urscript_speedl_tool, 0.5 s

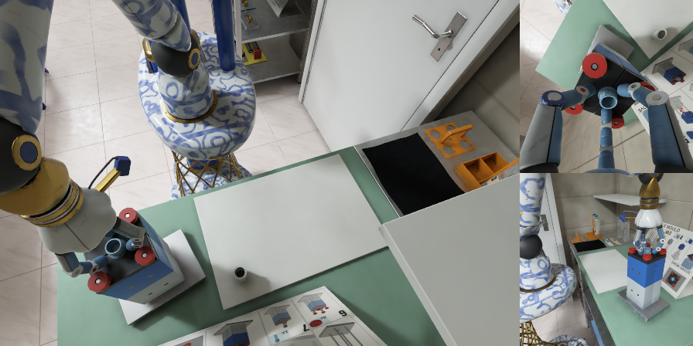R -227 456 122, 1 100 -4, 54 -5 -84, 38, tips 0 -27 147, 23 14 146, -23 14 146. Base. Camera 1535, 2 87 50, 100 -3 0

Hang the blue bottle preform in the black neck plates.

speedl(in_tool([0.032, -0.038, -0.128, -0.19, -0.15, 0.00]), a=5)
rq_move(186)
set_thumb([0.000, 0.000, 0.000])
set_index([0.000, 0.000, 0.000])
set_middle([0.000, 0.000, 0.000])
set_base([0.000, 0.000, 0.000])
